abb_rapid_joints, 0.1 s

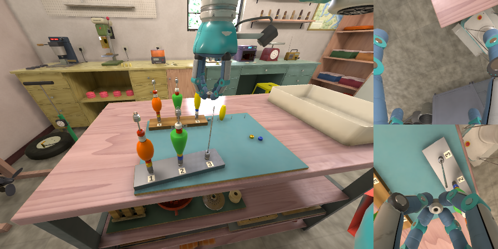R joints 63 63 -57 126 87 -95 -15, 361 -237 238, 0 0 -100, 2 100 0, 14, tips 0 -14 123, 14 0 123, 0 14 123, -13 0 123. L joints 89 60 -59 91 -79 107 -37, 476 258 403, 0 0 -100, 0 -100 0, 126, tips 0 73 123, 73 0 123, 0 -73 123, -73 0 123. Torso joints 587. Base. Head -32 34. Camera 151 -46 340, 70 -43 -57, -52 -85 0
T_ROB_R: MoveAbsJ [63.4,63.4,-56.9,125.9,87.3,-94.6,-14.5], vmax, fine, tool0;
T_ROB_R: g_MoveTo 14.0;
T_ROB_R: Set_thumb [0.0,-13.7,123.2];
T_ROB_R: Set_index [13.8,0.0,123.3];
T_ROB_R: Set_middle [0.0,13.7,123.4];
T_ROB_R: Set_ring [-12.8,0.0,123.4];
T_ROB_L: MoveAbsJ [88.5,60.0,-58.9,91.3,-78.6,106.8,-37.0], vmax, fine, tool0;
T_ROB_L: g_MoveTo 126.1;
T_ROB_L: Set_thumb [0.0,72.7,123.1];
T_ROB_L: Set_index [72.8,0.0,123.1];
T_ROB_L: Set_middle [0.0,-72.8,123.1];
T_ROB_L: Set_ring [-72.8,0.0,123.1];
Set_torso [587.5];
Set_base [0.0,0.0,0.0];
Set_head [-31.5,34.5];

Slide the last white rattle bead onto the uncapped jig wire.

T_ROB_R: MoveAbsJ [62.6,64.5,-56.6,129.9,87.5,-94.5,-13.8], vmax, fine, tool0;
T_ROB_R: g_MoveTo 11.5;
T_ROB_R: Set_thumb [0.0,-12.6,122.7];
T_ROB_R: Set_index [11.8,0.0,121.9];
T_ROB_R: Set_middle [0.0,12.3,123.0];
T_ROB_R: Set_ring [-10.1,0.0,122.0];
Set_head [-31.5,34.4];
